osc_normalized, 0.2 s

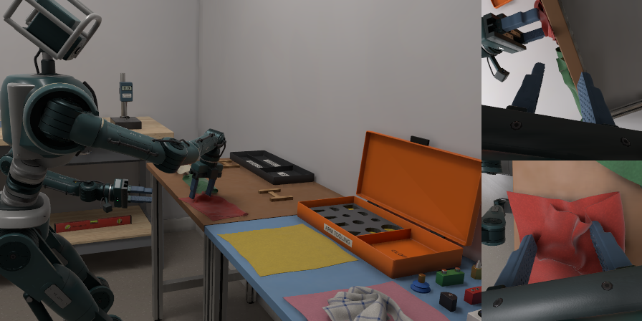R 506 49 20, -19 11 -98, 93 35 -14, 62. L 341 137 6, 96 -26 -8, 8 57 -82, 40. Base. Camera 0 -1504 526, 38 90 -23, 92 -38 3

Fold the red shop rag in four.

[0.055, -0.005, 0.000, 0.000, 0.000, 0.000, -0.14, 0.000, 0.000, 0.000, 0.000, 0.000, 0.000, 0.28, 0.000, 0.000, 0.000]
